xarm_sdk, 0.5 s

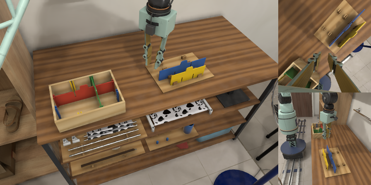R 525 -657 153, -1 2 -100, -78 -63 -1, 32. Camera -143 -349 784, 61 -23 -76, -33 -94 2
arm.set_servo_cartesian([525.3, -657.4, 152.8, -179.6, 1.5, -51.1])
arm.set_gripper_position(155)

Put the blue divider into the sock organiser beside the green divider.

arm.set_servo_cartesian([537.0, -798.4, 144.3, -180.0, -0.1, -78.6])
